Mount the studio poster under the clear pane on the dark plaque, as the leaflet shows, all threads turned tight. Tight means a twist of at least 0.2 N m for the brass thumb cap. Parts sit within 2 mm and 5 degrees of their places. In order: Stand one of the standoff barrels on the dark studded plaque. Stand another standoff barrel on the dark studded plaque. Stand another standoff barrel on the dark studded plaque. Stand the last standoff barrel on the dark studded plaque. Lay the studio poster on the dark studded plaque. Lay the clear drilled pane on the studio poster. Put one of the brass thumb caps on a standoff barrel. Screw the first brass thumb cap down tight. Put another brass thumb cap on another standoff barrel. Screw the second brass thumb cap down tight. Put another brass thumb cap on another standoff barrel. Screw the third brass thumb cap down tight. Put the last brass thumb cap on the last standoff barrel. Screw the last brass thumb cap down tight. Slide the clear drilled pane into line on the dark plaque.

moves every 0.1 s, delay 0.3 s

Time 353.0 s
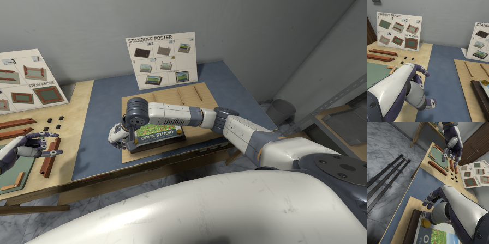C556 R440626304500600500401500488010t514533625i524558625m506559625r490540566l479539560e541603320 L379611298548577542566500425038t511491624i521412625m505464572r491466563l480465559e370528192 E485556

Rt498499500
R500500500500500500500
Rt498500501
hold
R501498500
hold
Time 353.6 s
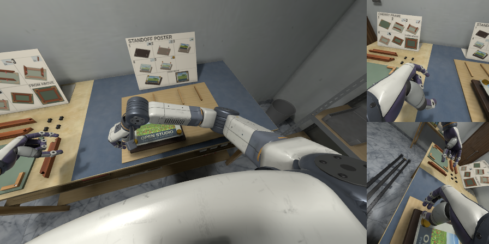C556 R440626304500600500401500488010t514534624i524558625m506559625r490540566l479539560e541602320 L380611298548577542566500425038t511491624i521412625m505464572r491466563l480465559e370528192 E485556

Rt499488500i500511500m500511500
Rt499486499
Rt499485499
Rt497487499
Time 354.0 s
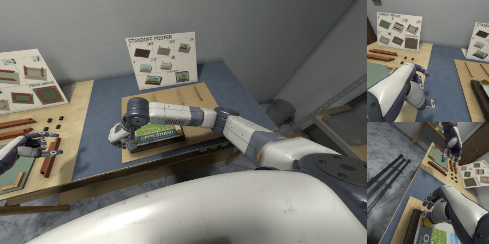C556 R440626304500600500401500488009t514535625i524559625m506559625r490540566l479539560e541603320 L379611298548577542566500425038t511491624i521412625m505464572r491466563l480465559e370528192 E485556

hold
Rt496493500
Rt495495500
hold
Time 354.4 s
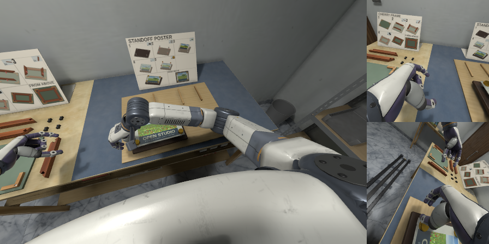C556 R440626304500600500401499488032t517523624i524569625m506569625r490540566l479539560e541603320 L380611298548577542566500425038t511491624i521412625m505464572r491466563l480465559e370528192 E485556

Rt495497501
Rt495498501
hold
Rt495499500
Rt495499500
hold
Rt496499500
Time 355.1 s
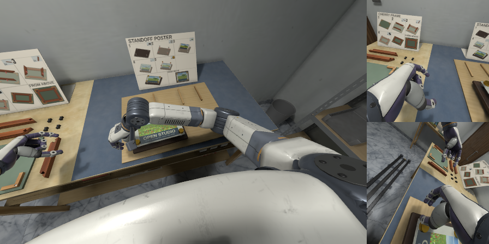C556 R440626304499600499401499488033t515522624i524569625m506569625r490540566l479539560e541603320 L379611298548577542566500425038t511491624i521412625m505464572r491466563l480465559e370528192 E485556

R500498501501499499500
R500500501
R500502500
R500504499
R499504500
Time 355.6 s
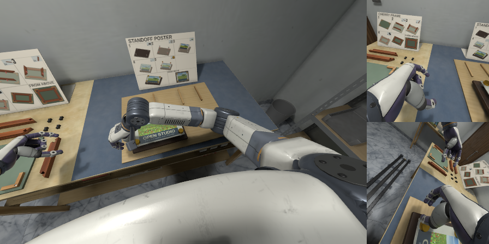C556 R440626304500600500401500488031t514524624i524569625m506569625r490540566l479539560e541603320 L380611298548577542566500425038t511491624i521412625m505464572r491466563l480465559e370528192 E485556

R499504500t497498500
R499504500
R500503500
R500502500
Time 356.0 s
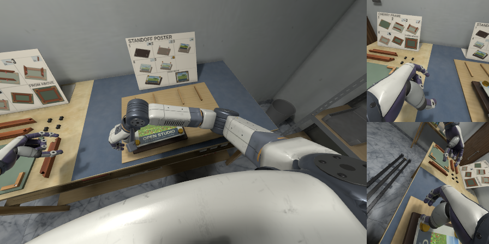C556 R439628304500600500401500487031t514524624i524569625m506569625r490540566l479539560e541603319 L380611298548577542566500425038t511491624i521412625m505464572r491466563l480465559e370528192 E485556

R500501500
R500501500
Rt498498500
R500499500
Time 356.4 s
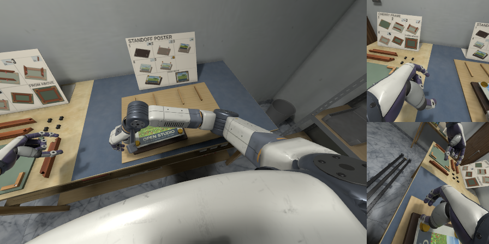C556 R439630303500600500401500487030t514524624i524569625m506569625r490540566l479539560e541604319 L380611298548577542566500425038t511491624i521412625m505464572r491466563l480465559e370528192 E485556

hold
hold
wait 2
Rt498499501
hold
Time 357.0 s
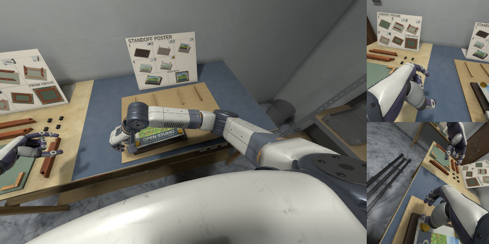C556 R439631303500600500401500487031t515524624i524569625m506569625r490540566l479539560e541604318 L379611298548577542566500425038t511491624i521412625m505464572r491466563l480465559e370528192 E485556

hold
Rt498499500
hold
R501499500t499499499
R500500500
R500501500
R500502500
R500502500
R500503500
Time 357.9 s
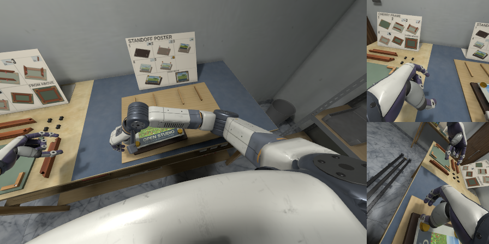C556 R439631303500600500401500487030t515524624i524569625m506569625r490540566l479539560e541604318 L380611298548577542566500425038t511491624i521412625m505464572r491466563l480465559e370528192 E485556

hold
hold
hold
hold
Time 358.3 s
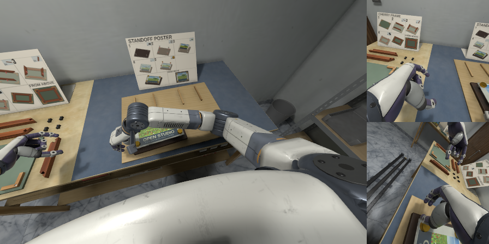C556 R438632304500600500401500487030t514524624i524569625m506569625r490540566l479539560e541605318 L379611298548577542566500425038t511491624i521412625m505464572r491466563l480465559e370528192 E485556

hold
Rt500499500
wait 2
R499500499
R498500499
R496500498
R496500498t500501500
R496500498
R497500498
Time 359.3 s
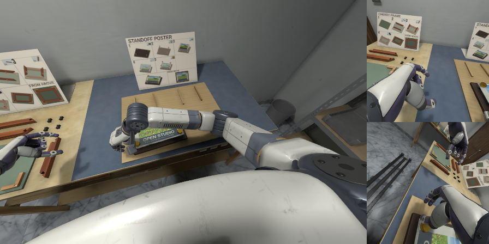C556 R438632303500600500401500487031t514524624i524569625m506569625r490540566l479539560e540605318 L379611298548577542566500425038t511491624i521412625m505464572r491466563l480465559e369528192 E485556

hold
R499500499
hold
hold
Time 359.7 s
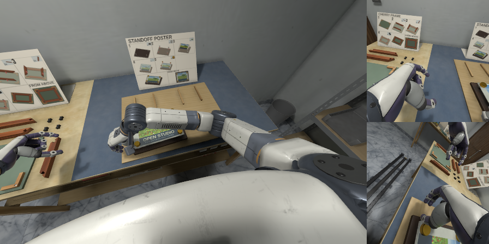C556 R437632303500600500401500487030t515524624i524569625m506569625r490540566l479539560e539605318 L379611298548577542566500425038t511491624i521412625m505464572r491466563l480465559e370528192 E485556

hold
Rt500496500i500504500m500504500
hold
hold
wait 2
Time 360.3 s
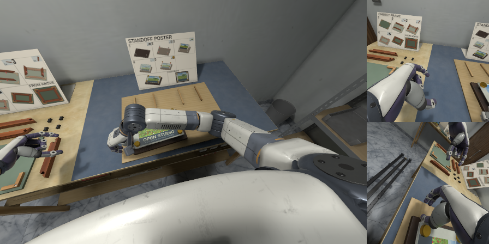C556 R436632302500600500401500487033t515523624i524571625m506571625r490540566l479539560e538605318 L379611298548577542566500425038t511491624i521412625m505464572r491466563l480465559e370528192 E485556

hold
R501494501500497500500
R502485502500492500500
R508481506500484500500
R518485510500475500500
R524494514499470500500
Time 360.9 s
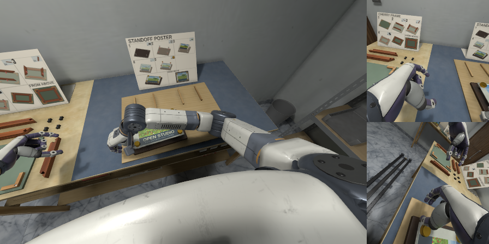C556 R437632302500600500401500486038t514521624i524573625m506573625r490540566l479539560e538604318 L379611298548577542566500425038t511491624i521412625m505464572r491466563l480465559e370528192 E485556

R524505514499470500500
R518512511499476500500
R509516506499485500500
R503514502
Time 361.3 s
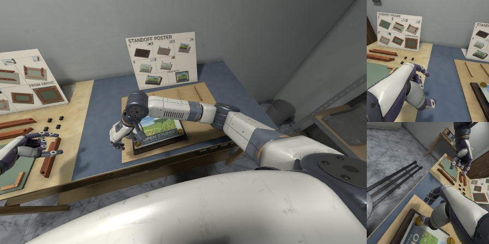C556 R442626306500600501409500458038t514521624i524573625m506573625r490540566l479539560e542599323 L380611299548577542566500425038t511491624i521412625m505464572r491466563l480465559e370528192 E485556

R500509500500498500500
R500504500
hold
hold
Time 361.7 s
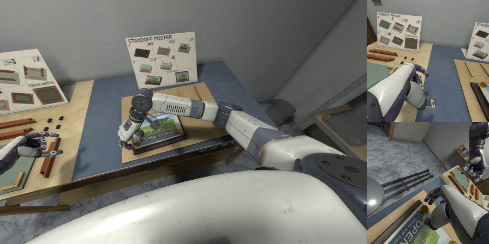C556 R447631309500600499422500438038t514521624i524573625m506573625r490540566l479539560e544599323 L379611298548577542566500425038t511491624i521412625m505464572r491466563l480465559e369528192 E485556

hold
Rt501499500
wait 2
R501500500t500511500i500488500m500488500
R501500499
Rt500511500i500487500m500488500
Rt500503500i500500499
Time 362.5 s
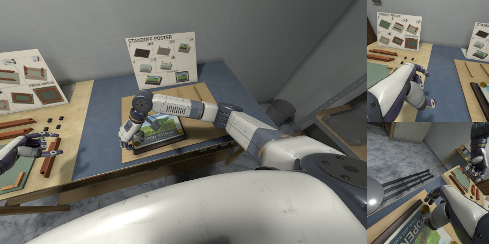C556 R447632309500600500422500437038t515520624i524573625m506573625r490540566l479539560e544599323 L379611298548577542566500425038t511491624i521412625m505464572r491466563l480465559e370528192 E485556

Rt501506498i499497499m500497498
R501501500500501500500t502518494i498492497m500492496r500500498l500500498
R501501500500506500500t504529488i498485495m500487493r500500497
R500500500500512500500t503526490i498487495l501500497
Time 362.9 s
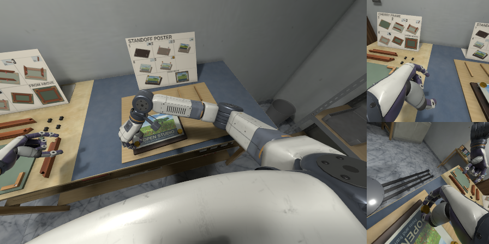C556 R447632308500600500422500437020t514528625i524563626m506563626r490540566l479539560e544599323 L379611298548577542566500425038t511491624i521412625m505464572r491466563l480465559e369528192 E485556

R500500500500516500500t503526490i498486495r500500497l501501497
R500500500500516500500t504528489m499486493r500500497
R500500500500510500500l501500498
R500500500500504500500t507529488i497487495m498485493r500500497l500500498
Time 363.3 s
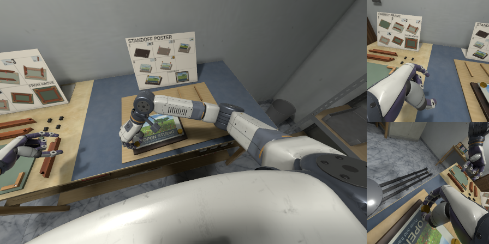C556 R447632308500600500417500444017t515530624i524562625m507562625r490540564l479539558e545600322 L379611298548577542566500425038t511491624i521412625m505464572r491466563l480465559e370528192 E485556

Rl500500498
hold
Rt509528488m500485493r500501498l500501498
R499499501500503500500
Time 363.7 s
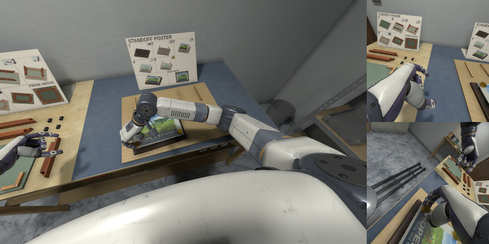C556 R447632308500600500410500456016t512530623i524560625m506563625r490540561l479539555e547601322 L379611299548577542566500425038t511491624i521412625m505464572r491466563l480465559e369528192 E485556

R499499501500506500500
R499499500500509500500i497486495r500501498l500501499
R499499500500510500500
R500499500500511500500
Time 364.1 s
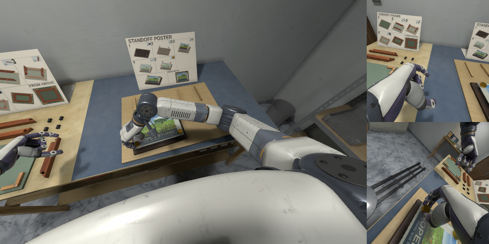C556 R447632308500600500409500458016t512531623i524561625m506562625r490541558l479541552e548602322 L379611298548577542566500425038t511491624i521412625m505464572r491466563l480465559e369528192 E485556

R500499501500511500500t511529488r499502499l500501499
R500499501501509500500
hold
hold
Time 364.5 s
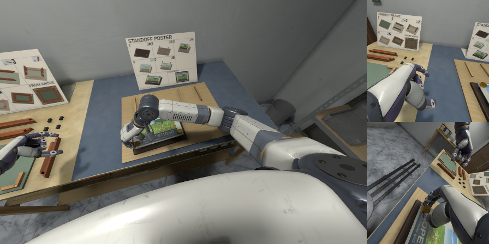C556 R447632308500600499405499470016t510531623i524560625m506563625r490541556l478541551e549603321 L379611298548577542566500425038t511491624i521412625m505464572r491466563l480465559e370528192 E485556

Rt513529488
hold
hold
Rt514529488m499484493
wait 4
R500499501500493500500t514529488
R500499501500486500500
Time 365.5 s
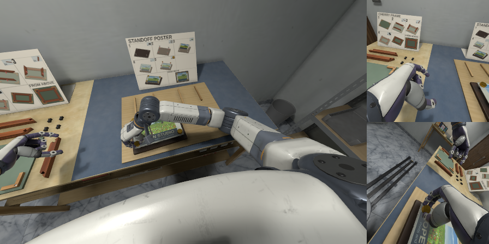C556 R447632308499600500403499475016t512531623i524560625m505563625r490543556l478542551e550604320 L379611298548577542566500425038t511491624i521412625m505464572r491466563l480465559e370528192 E485556

R500499500500481500500
R500500499500482499500
R499500499500488499500i497485494
R497500498
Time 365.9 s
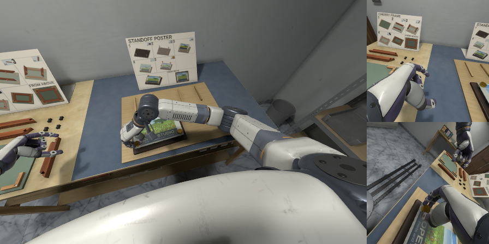C556 R447632309499600500407500463016t516531624i524561625m505562625r490543556l478542551e549602321 L379611299548577542566500425038t511491624i521412625m505464572r491466563l480465559e370528192 E485556

R495500496500500500500t505529488m501488494
R492500494500502500500
R489499493
R487499492500502500500t503530488m500489495
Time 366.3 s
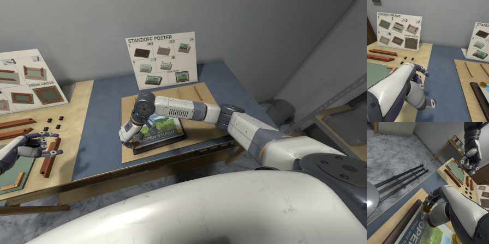C556 R447632309500600500413500450016t519530624i523561625m504560624r490543556l478542551e546600322 L380611298548577542566500425038t511491624i521412625m505464572r491466563l480465559e370528192 E485556

R488499492
R490499493500502501500
R493499495t501530488
R495499496
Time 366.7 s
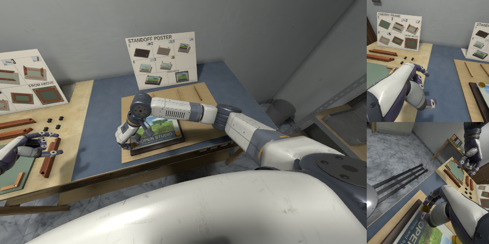C556 R443632307501600500412501452016t519529624i523561625m505560624r490543556l478542551e543600322 L379611298548577542566500425038t511491624i521412625m505464572r491466563l480465559e369528192 E485556

hold
hold
Rt499530488i498486495m500490495
hold
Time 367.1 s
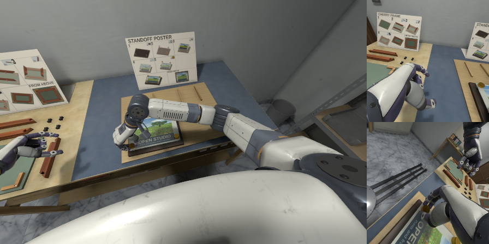C556 R441632306500600501412500453016t519529624i523560625m505560624r490543556l478542551e541601321 L379611298548577542566500425038t511491624i521412625m505464572r491466563l480465559e369528192 E485556

hold
R499500500500500500500
Rt498530488i498487495m501490495
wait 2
R500500500
hold
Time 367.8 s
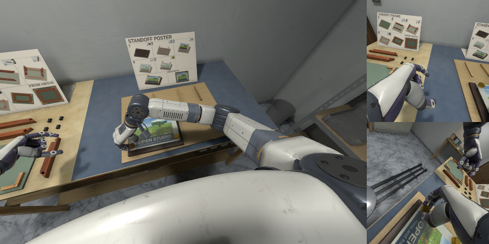C556 R441632306500600501412501453016t518529624i523560625m505560624r490543556l478542551e541600321 L379611298548577542566500425038t511491624i521412625m505464572r491466563l480465559e369528192 E485556

Rt497530488
hold
Rt497522492i498490496m500492496
Rt499506498i500497499m500498499
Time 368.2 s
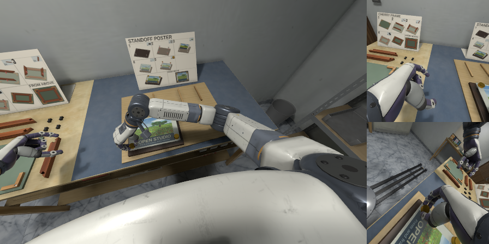C556 R442632306500600501412500453016t518529624i524561625m506560625r490543556l478542551e541601321 L379611298548577542566500425038t511491624i521412625m505464572r491466563l480465559e369528192 E485556

Rt501499500i500501500m500501500
Rt501496500i500503500m500503500
Rt500495500i500505500m500506500
Rt498491500i500512500m500513500r500499502l500499501
Rt497491500i500510500m500510500r500498506l500498503
Rt497495500r500498505l500498505
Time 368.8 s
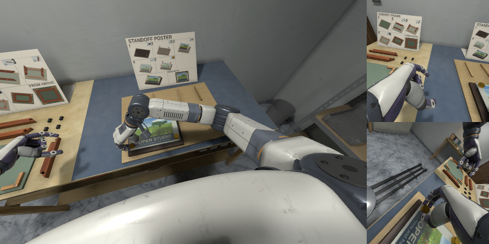C556 R442632306500600501412500453022t518526624i524563625m506563625r490543556l478542551e541601321 L379611298548577542566500425038t511491624i521412625m505464572r491466563l480465559e370528192 E485556

Rt498500500i500501500m501501500r500500505l501499503
Rr500499505l501499505
Rr500499505
R499500498l501499504
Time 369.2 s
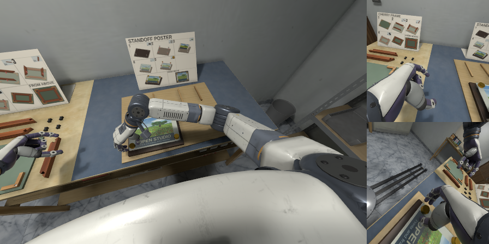C556 R442632306500600501412500453040t516518624i524574625m506574625r490541561l478540554e541601321 L379611298548577542566500425038t511491624i521412625m505464572r491466563l480465559e370528192 E485556

R498497498499501500500
R497488499499502500500
R497481507500504500500
R494482524500508500500
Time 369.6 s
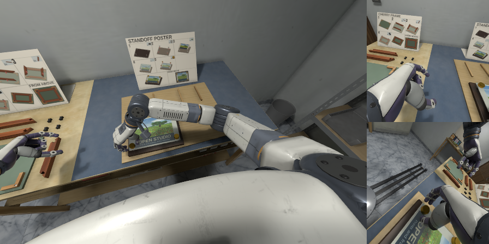C556 R441632306500600501412500453038t515520624i524573625m507573625r490540566l479539559e541601321 L379611298548577542566500425038t511491624i521412625m505464572r491466563l480465559e370528192 E485556

R491488541500513500500
R488494552499518500500
R487499554500519500500
R488501550500516500500
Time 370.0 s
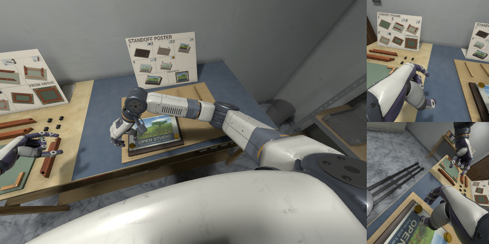C556 R440626311500600500408500460038t515520624i524573625m507573625r490540566l479539559e540598323 L379611298548577542566500425038t511491624i521412625m505464572r491466563l480465559e370528192 E485556

R490501542501511500500
R493502531
R496504519
R498504508500500501500
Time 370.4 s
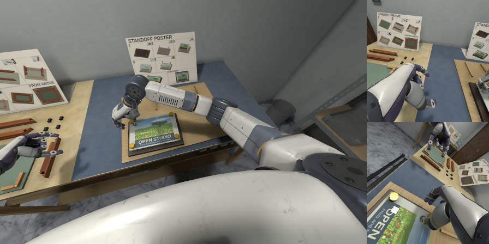C556 R435625331500600499402500482038t515520624i524573625m507573625r490540566l479539559e537594324 L379611298548577542566500425038t511491624i521412625m505464572r491466563l480465559e370528192 E485556

R499503503
hold
hold
hold
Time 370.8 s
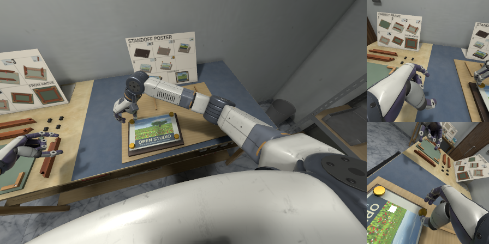C556 R433626338500600499401500485038t515520624i524573625m507573625r490540566l479539559e534593325 L379611298548577542566500425038t511491624i521412625m505464572r491466563l480465559e370528192 E485556

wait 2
R502503502500495500500
R503506503500489500500
R502508504500484500500
R501508503501483500500
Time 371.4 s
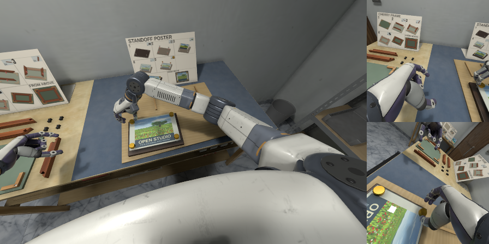C556 R433627339500600499401500485038t515520624i524573625m507573625r490540566l479539559e534593325 L379611298548577542566500425038t511491624i521412625m505464572r491466563l480465559e370528192 E485556

R500508501501487500500
R500507500500492500500
R500506500
R500504500
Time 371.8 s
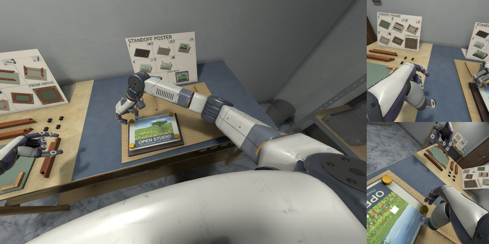C556 R434630340500600500407500465038t515520624i524573625m507573625r490540566l479539559e532592324 L379611298548577542566500425038t511491624i521412625m505464572r491466563l480465559e370528192 E485556

R500503500
hold
hold
hold
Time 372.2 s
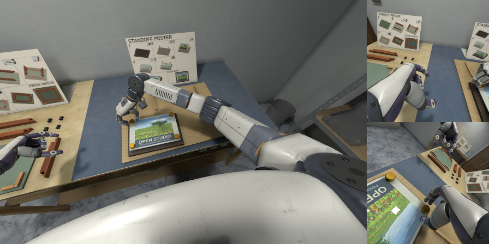C556 R434632340500600500408500460038t515520624i524573625m507573625r490540566l479539559e530592324 L379611298548577542566500425038t511491624i521412625m505464572r491466563l480465559e370528192 E485556

hold
R500500500t500511500i500489500m500489500
hold
Rt500511500i500489500m500488500
Rt500504500m500495500
Rt501505499i499498500m499498499
R500501500500501500500t502517494i498493497m499493496r500500497l500501498
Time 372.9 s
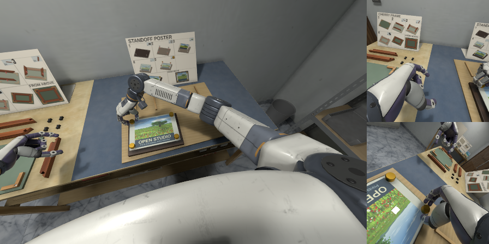C556 R434632340500600500408500460024t515527624i524565625m507566625r490540566l479539559e530592324 L379611298548577542566500425038t511491624i521412625m505464572r491466563l480465559e369528192 E485556

R500500500500507500500t503529488i498488495m499487493l501500497
R500500500500514500500t504530487i498486494m499486493
R499500500500518500500t504530488i498485495m499484494r500500497l501500498
R499499500500518500500m499484493l500500498e512503501
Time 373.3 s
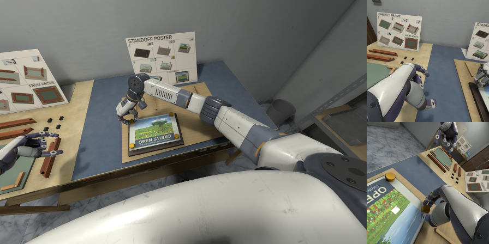C556 R434632340500600500408500461018t515530624i524562625m506563625r490540565l479539558e530592324 L379611299548577542566500425038t511491624i521412625m505464572r491466563l480465559e370528192 E485556

R499499500500512501500m500484493r500500497l500500498
Ri497487495r500500497l500500498
hold
Rt507530487r500501497l500501498
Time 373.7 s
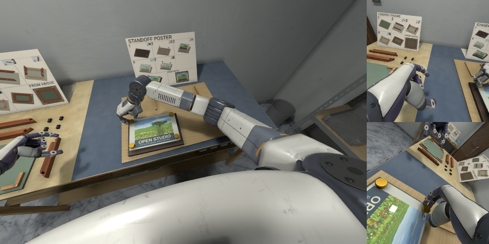C556 R434632340500600499401500483016t513531624i525560625m505563625r490540562l479539555e534594324 L379611298548577542566500425038t511491624i521412625m505464572r491466563l480465559e369528192 E485556

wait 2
R499499501500505499500r500501498l500501498
R499499501500510499500
R499499501500513500500
R499499501501512500500t508530488r500502499l500501500
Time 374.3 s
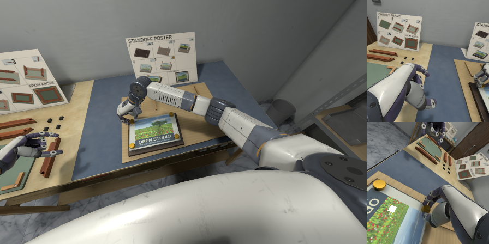C556 R434632339499600499401499485016t512531624i525560625m506563625r490541558l478540553e535595324 L379611298548577542566500425038t511491624i521412625m505464572r491466563l480465559e369528192 E485556

R499499501501508500500
R500499501500504500500
hold
hold
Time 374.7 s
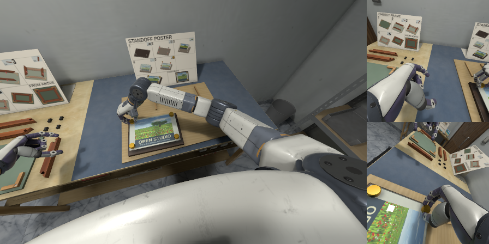C556 R434632340500600499400500499016t512531624i525560625m506563625r490542556l478541551e537596324 L379611298548577542566500425038t511491624i521412625m505464572r491466563l480465559e369528192 E485556

R500500501500505500500
R500500501500510500500
R500500501501513500500
R499500501501512500500
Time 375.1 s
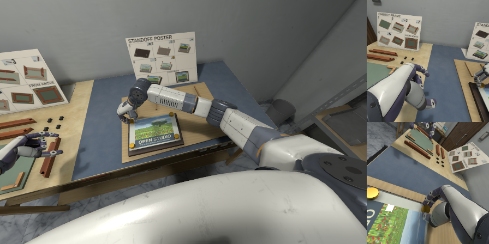C556 R434632340500600499400500503016t514531624i525560625m506563625r490543556l478542551e537596323 L379611298548577542566500425038t511491624i521412625m505464572r491466563l480465559e370528192 E485556

R500499501500508500500
Rt510530487i496486494
hold
hold
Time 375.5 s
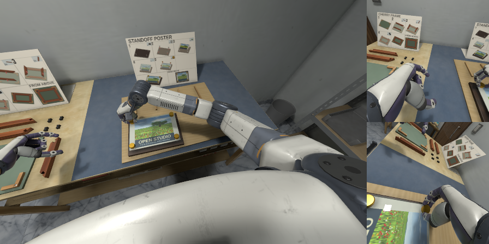C556 R434632340500600500401500517016t512531624i525560625m506563625r490543556l478542551e538597323 L379611298548577542566500425038t511491624i521412625m505464572r491466563l480465559e369528192 E485556

R500499500500505500500
R499499500500508500500
hold
R500499500500503500500t511531487
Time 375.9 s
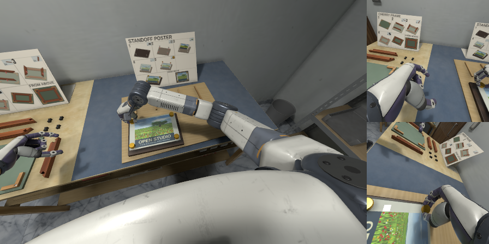C556 R434632340500600500402500519016t512531624i524561625m506563625r490543556l478542551e538598323 L379611298548577542566500425038t511491624i521412625m505464572r491466563l480465559e370528192 E485556

hold
hold
R500499500500502499500
R500499500500503499500
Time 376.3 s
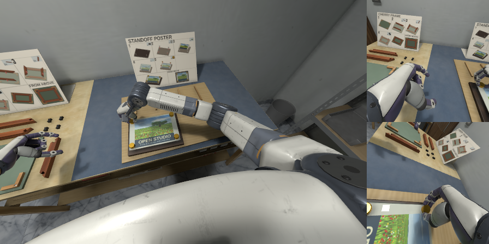C556 R434632340499600500403500526016t512531624i524561625m506563625r490543556l478542551e538598322 L379611298548577542566500425038t511491624i521412625m505464572r491466563l480465559e369528192 E485556

Rt512531487
hold
R500499500500501500500
hold
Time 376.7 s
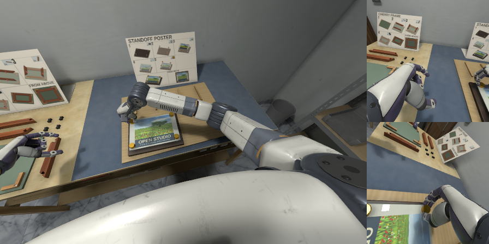C556 R434632340500600499404500528016t512531624i524561625m506563625r490543556l478542551e538598322 L379611298548577542566500425038t511491624i521412625m505464572r491466563l480465559e370528192 E485556

hold
hold
hold
hold
